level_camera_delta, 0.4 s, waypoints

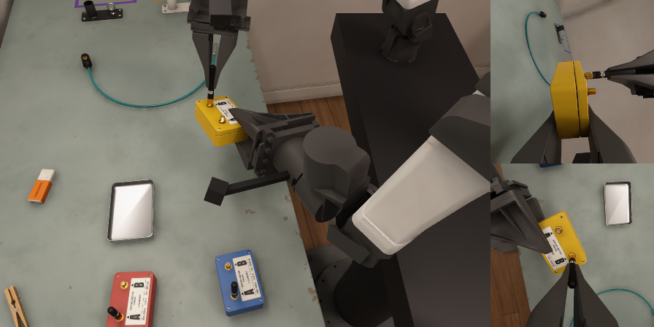R -42 376 394, -11 96 -26, -99 -10 7, 7. L -11 433 366, -45 15 88, 12 -97 22, 27. Camera 559, 1 83 56, 100 -1 0

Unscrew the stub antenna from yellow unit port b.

R500498500503477507493 L500498500500500501490
